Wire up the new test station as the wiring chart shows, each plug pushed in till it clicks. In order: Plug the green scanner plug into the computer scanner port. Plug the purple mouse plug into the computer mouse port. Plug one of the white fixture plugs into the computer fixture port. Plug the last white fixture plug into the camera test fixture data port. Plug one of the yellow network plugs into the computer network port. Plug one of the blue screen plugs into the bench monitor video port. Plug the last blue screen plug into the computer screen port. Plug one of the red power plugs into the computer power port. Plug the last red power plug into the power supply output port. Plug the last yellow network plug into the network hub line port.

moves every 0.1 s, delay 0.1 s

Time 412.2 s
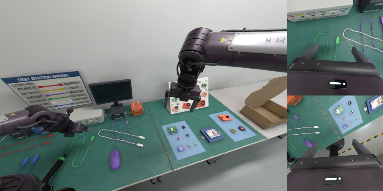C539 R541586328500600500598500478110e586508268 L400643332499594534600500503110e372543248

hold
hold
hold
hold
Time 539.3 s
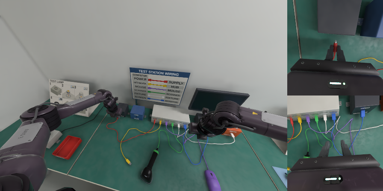C539 R573635323508594534598500478036e620546252 L445668378505598520598499478010e405575303

hold
hold
hold
hold
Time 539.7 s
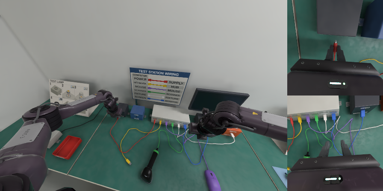C539 R573635323508594534598500478036e620546252 L445668378505598521598500478010e405575303

hold
L501500503
L501500506500499500500
L502499507
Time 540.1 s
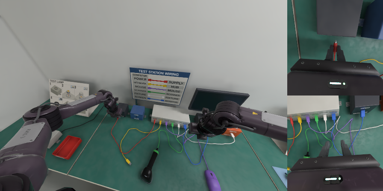C539 R573635323508594534598500478036e620546252 L445668380505598521598499478010e407575304

L502499507
L502499507
L502498507
L503499512
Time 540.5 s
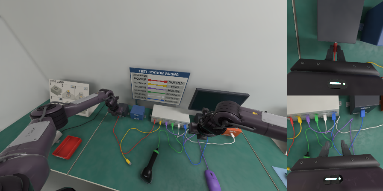C539 R573635323508594534598500478036e620546253 L446668382505598520598500479010e410576307

L504500516
L503500514
hold
hold
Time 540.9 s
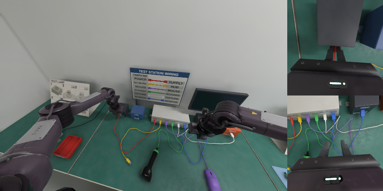C539 R573635324508594534598500478036e620546254 L446668386505598518598500478010e414576310

hold
L501500503
L500500498
L500500497
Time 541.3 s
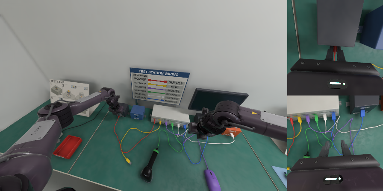C539 R574635324508594534598500478036e620546253 L446668385505598520598500479010e412576308

hold
hold
hold
L500500498500500500517
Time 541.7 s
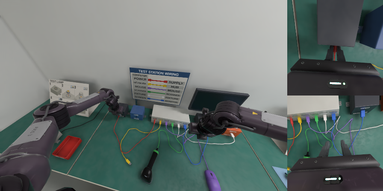C539 R573635323508594534598500478036e620546252 L446668384505598521598500479010e411576307

hold
hold
hold
hold
L500498499
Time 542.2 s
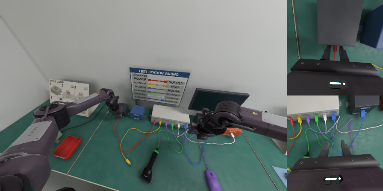C539 R573635323508594534598500478036e620546252 L446668384505598520598500479027e410576306

hold
hold
hold
L500489491
L500480483500502500503e485489494
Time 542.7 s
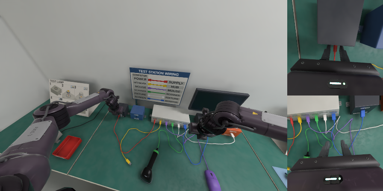C539 R573635323508594534598500478036e620546252 L446667382505598520598500479027e409575305

L501474476501507500500
L502474471501514500500
L504478469501520500500
L506483469501523499503
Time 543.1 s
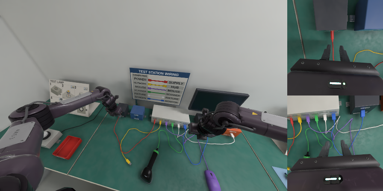C539 R573636323508594534598500478036e620546253 L447657371509597521592500460030e397570299

L508490468501525499500
L509494467501525499500
L510497467501525499500
L510499467501525498500
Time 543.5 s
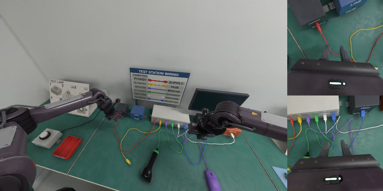C539 R573636323508594534598500478036e620546253 L451653357517597518571500429030e389568292

L511500466501525498500
L511501466500525499500
L511500467500525499500
L511500467501525498500
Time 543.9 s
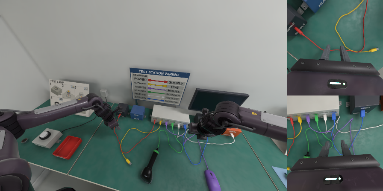C539 R573636323508594534598500478036e620546253 L455654343525596510539500408030e385567287

L511500467501524498500
L510500466500524498500e498496498
L510500466499525498500
L511500467500525498500
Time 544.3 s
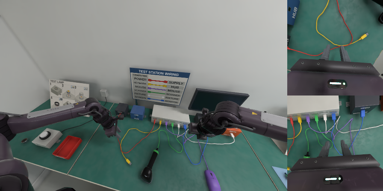C539 R573635323508594534598500478036e620546253 L460654329530595501502500400030e383565285

L511501466500525498500
L511501466499525499500
L511502467499524499500
L512505468499524498500
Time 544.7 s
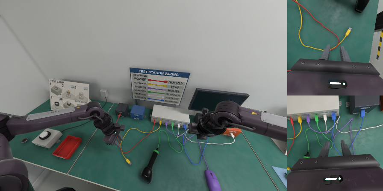C539 R573635323508594534598500478036e620546253 L465655314530595489465500406030e384566286

L512511471499525498500
L511516475499523498500
L510519483500515499500
L507519490500506500500
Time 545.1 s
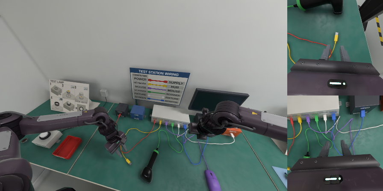C539 R573635323508594534598500478036e620546253 L469661304527594478437500422030e388570290

L503511495
L501503498
L500499499
hold
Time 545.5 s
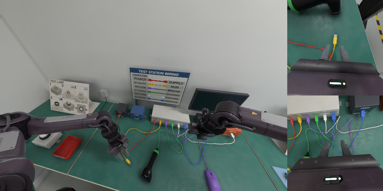C539 R573635323508594534598500478036e620546253 L470664303526594478436500423030e389571291

L501502499
L505514496500501500500
L509527492e512510510
L509528492501501500500e512511509
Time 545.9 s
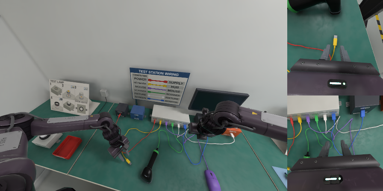C539 R573635323508594534598500478036e620546253 L472671301526594477435500424030e392574293

L507520494
L503510496
hold
L499500499
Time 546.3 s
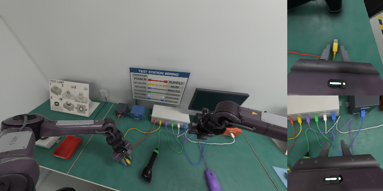C539 R573635323508594534598500478036e620546253 L474676300526594478435500424030e393576294

L500500499500500500469
hold
hold
hold
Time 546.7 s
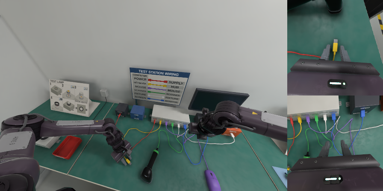C539 R573635323508594534598500478036e620546253 L474677300526594478435500424030e394577294

hold
hold
hold
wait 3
L500487501
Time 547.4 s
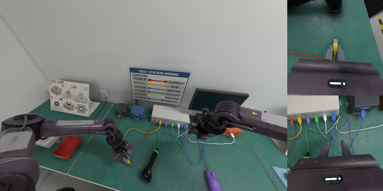C539 R573635323508594534598500478036e620546253 L474677300526594478435500424013e394577294

L500475504500499500500
L500467506500493500500
L501465508500486500500
L501468512500480500500
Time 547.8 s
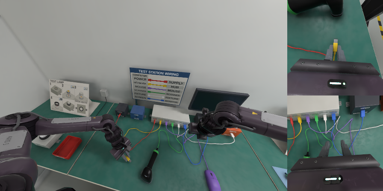C539 R573635323508594534598500478036e620546253 L474665302528594480441500419013e390572292

L502472517500476500500
L502479522499475500500
L502486527500475500500
L503493530500475500500
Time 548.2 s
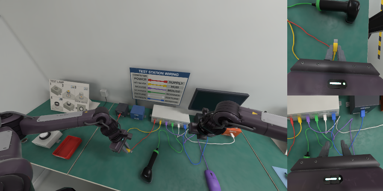C539 R573635323508594534598500478036e620546253 L475655311533594491473500404013e387569289

L503498530500475500500
L503501530500475500500
L503502531501475500500e507501508
L503502531501475500500
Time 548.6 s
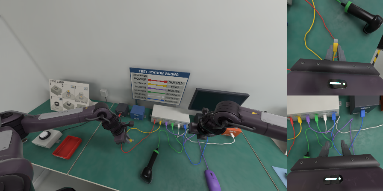C539 R573635323508594534598500478036e620546253 L476654325534594503511499401013e389569291

L503501531501475500500
L503502530500475500500
L503502531500475500500
L503502531501475500500
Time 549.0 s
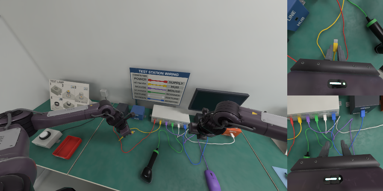C539 R573635323508594534598500478036e620546253 L478655339530594516548500412013e393572295

L503502530501475500500
L503502530500475500500
L503503530500475500500
L503506529501475500500e524505516
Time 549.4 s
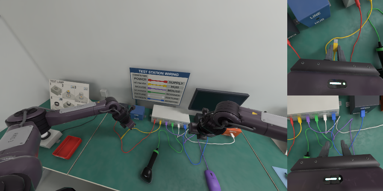C539 R573635323508594534598500478036e620546253 L479657353522594526577499437013e401575301

L503509528501475500500
L503513526500475500500
L503517523500477500500
L503518517501486500500
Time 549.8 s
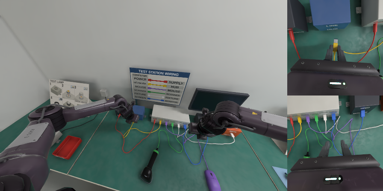C539 R573635323508594534598500478036e620546253 L481662365511594532595499470013e412579306

L502516511501495500500
L500509504
L500502500
hold
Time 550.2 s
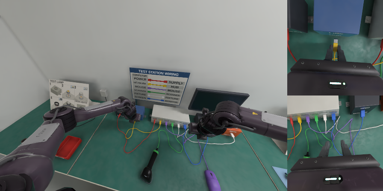C539 R573635323508594534598500478036e620546252 L482668370508594534598500478013e415581307

hold
L499500503
L500500506499500500500
L501499507
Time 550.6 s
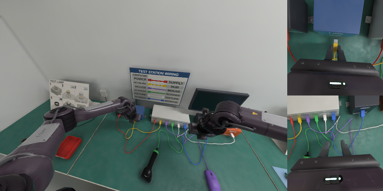C539 R573635323508594534598500478036e620546253 L481668371508594534598500478013e416581307

L501499507
L501499507
L502499508
L503499512
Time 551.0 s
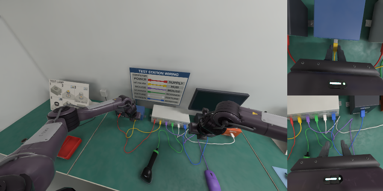C539 R573635323508594534598500478036e620546253 L482668374508594533598500478013e419581309

L503499515
L502500513501500500500
L502500509
hold
